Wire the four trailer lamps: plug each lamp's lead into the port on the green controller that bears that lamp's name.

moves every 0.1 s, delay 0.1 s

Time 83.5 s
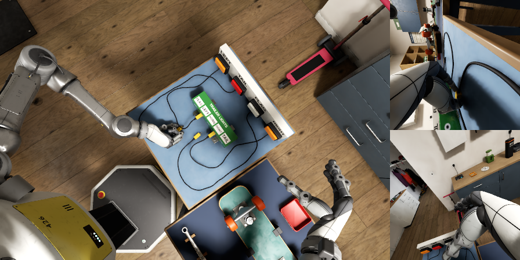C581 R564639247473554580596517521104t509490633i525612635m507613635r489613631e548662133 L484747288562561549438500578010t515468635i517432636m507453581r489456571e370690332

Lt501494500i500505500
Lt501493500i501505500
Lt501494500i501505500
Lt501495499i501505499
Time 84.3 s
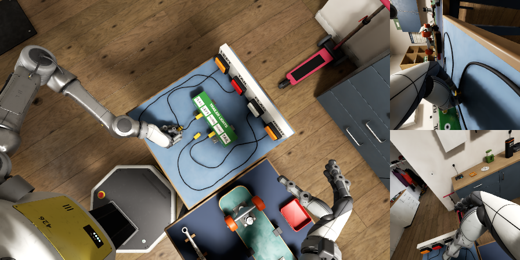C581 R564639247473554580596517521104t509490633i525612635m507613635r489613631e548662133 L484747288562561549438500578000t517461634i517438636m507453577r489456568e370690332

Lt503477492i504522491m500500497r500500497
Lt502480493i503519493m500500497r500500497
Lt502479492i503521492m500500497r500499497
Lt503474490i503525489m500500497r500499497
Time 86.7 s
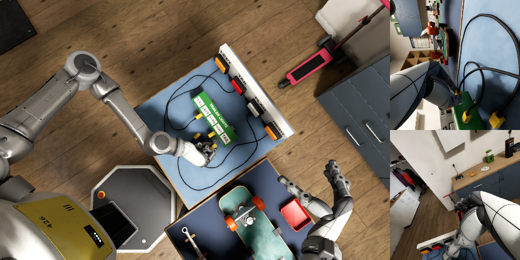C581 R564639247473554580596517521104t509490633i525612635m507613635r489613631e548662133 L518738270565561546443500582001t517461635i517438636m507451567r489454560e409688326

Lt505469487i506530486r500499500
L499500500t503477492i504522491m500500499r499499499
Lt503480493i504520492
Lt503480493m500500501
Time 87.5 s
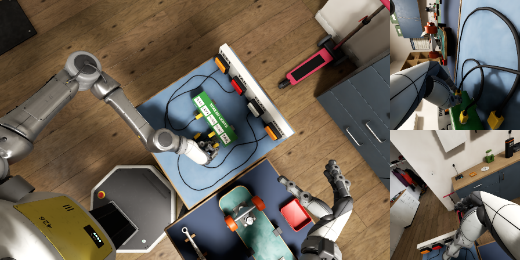C581 R564639247473554580596517521104t509490633i525612635m507613635r489613631e548662133 L519739271566562543445500584002t516462635i517438636m507451567r488453560e409687326

L504499503
L504499504
L505499505t504478492i504521492r500501500
L506500506t505474489i505525489
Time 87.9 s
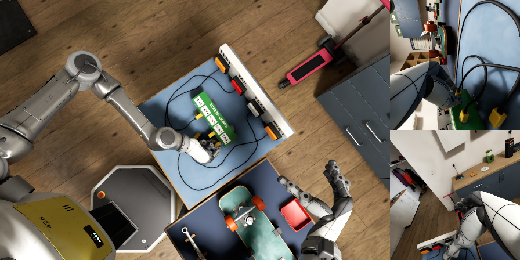C581 R564639246473554580596517521104t509490633i525612635m507613635r489613631e548662133 L521739272566562543445500584001t516462635i518438636m507451567r489453560e410687326

L507500506t505470487i505529486
L507501507t505467485i505533484
Lt506464482i507535481
Lt507460480i508538479
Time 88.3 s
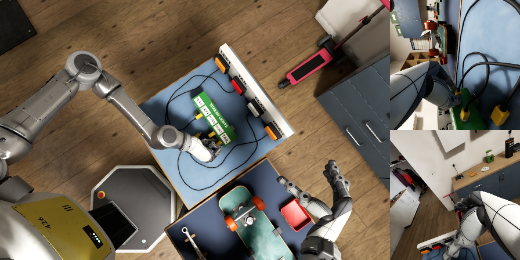C581 R563639246473554580596517521104t509490633i525612635m507613635r489613631e548662133 L522739273566562543446500584000t517461634i518438636m507451567r489454560e411686326

L503501504t506461480i507538478
L501500502t507461480
L499500500t507461480
L497500499t507461480
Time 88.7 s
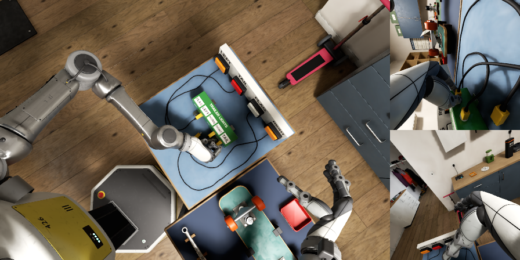C581 R564639247473554580596517521104t509490633i525612635m507613635r489613631e548663133 L522739273566562543445500584000t517461634i517438636m507451567r489454560e411686326

L497500498t507461480
Lt507461480
Lt507460480
Lt507460480
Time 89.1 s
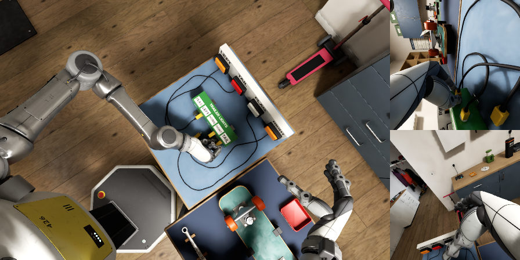C581 R564639247473554580596517521104t509490633i525612635m507613635r489613631e548662133 L522739273566561543445500584001t517461635i517438636m507451567r489454560e410687326

Lt506466484i507533483
L498500499t502485495i502515495
Lt500501500i501500500
Li500499500
L499499500
L498497500t500500499i500500499
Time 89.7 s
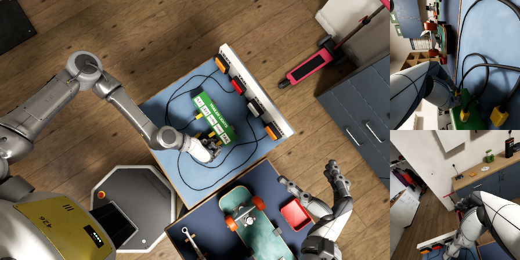C581 R564639246473554580596517521104t509490633i525612635m507613635r489613631e548662133 L522739272566562543445500584005t516464635i517436636m507451567r489454560e410687326

L497495499t500501499i500498499
L494491498t499505499i499495499m500500502r500501502
L491488498500499500500t499508500i499491500m500501503r500501506
L484486501500497500500t499506500i499493500m500502508
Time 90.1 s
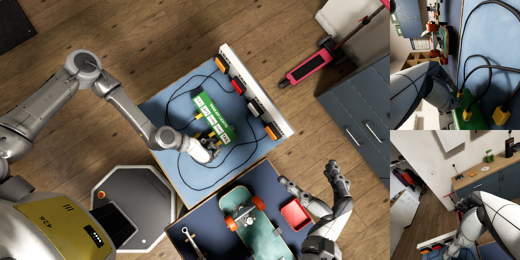C581 R564639247473554580596517521104t509490633i525612635m507613635r489613631e548662133 L520736272566562543445500583012t515468634i517431635m507451569r489455563e410685327

L476487506500496500500i500497500m500501505r501501506
L469493513500495499500m500501507r501501505
L464500519501495499500i500501500m500500506r500502504e467502510
L467507518501495500500m500501504r500501503e469504507
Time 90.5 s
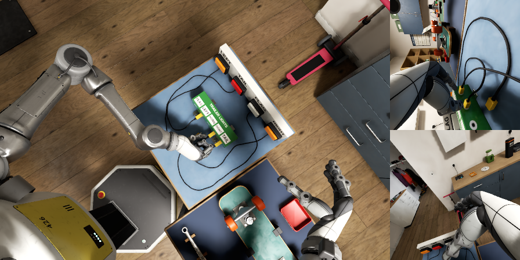C581 R564639247473554580596517521104t509490633i525612635m507613635r489613631e548662133 L508733277563561548439500580015t515471634i517427635m507453578r489456570e399684331

L474512514500496500500m500500502e474509502
L482513509500496500500t500499500e480511500
L488512506e487510498
L493508503e493506498
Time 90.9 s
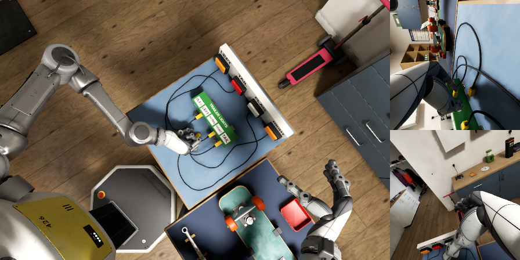C581 R564639247473554580596517521104t509490633i525612635m507613635r489613631e548663133 L500738281561561551436500577014t515471634i516428635m507453580r489457571e390688332

Le498503499
hold
hold
hold
hold
